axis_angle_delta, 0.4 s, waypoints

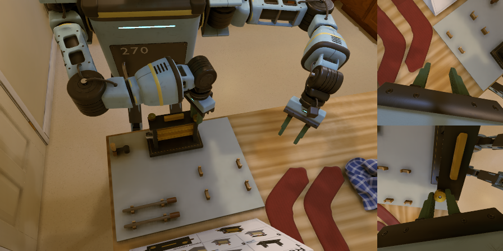R 319 144 167, 0 0 -100, -89 -45 0, 24. L 437 436 179, 30 -30 -91, -71 -71 0, 44. Base. Camera 867 11 872, -59 11 -80, 13 99 4

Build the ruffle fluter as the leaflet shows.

right position: 0.1 0.0 0.1; rotation: -0.36 0.68 0.64 0.4; gripper: 3.9
left position: 0.0 0.0 0.0; rotation: -0.05 0.70 0.71 0.3
base: 0.0 0.0 0.0
